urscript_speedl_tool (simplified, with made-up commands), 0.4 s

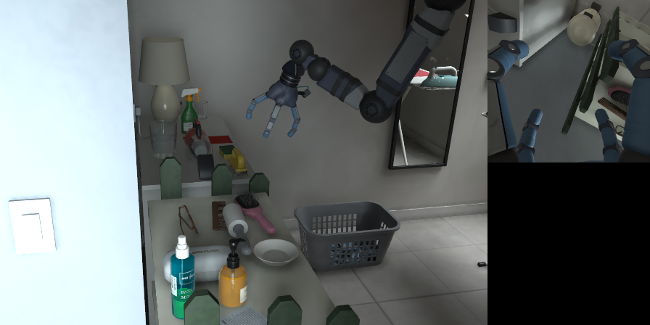R 93 475 1570, -32 93 19, -20 13 -97, 125, tips 0 -71 147, 70 0 147, 0 70 147, -70 0 147. Base. Camera 1668, 1 36 93, 100 -2 0

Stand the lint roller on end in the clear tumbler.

speedl(in_tool([0.021, 0.092, -0.017, -0.03, -0.44, 0.93]), a=5)
rq_move(76)
set_thumb([0.000, 0.023, 0.000])
set_index([-0.015, 0.000, 0.000])
set_middle([0.000, -0.015, 0.000])
set_ring([0.015, 0.000, 0.000])
set_base([0.000, 0.000, 0.000])
